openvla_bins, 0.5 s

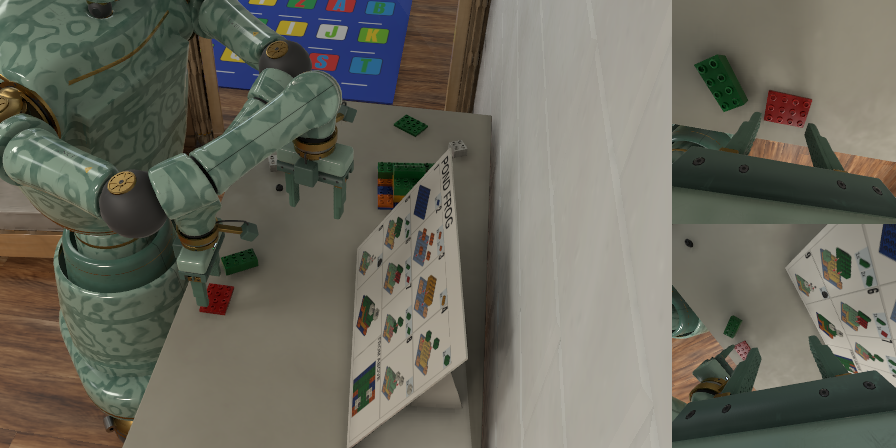R -32 -33 1195, 0 70 71, 93 26 -26, 67. L -229 109 1310, 0 71 71, -18 70 -70, 61. Base. Camera 1790, 0 -70 -71

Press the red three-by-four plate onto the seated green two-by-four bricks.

128 128 128 128 128 128 156 130 134 132 129 127 127 142 128 128 128
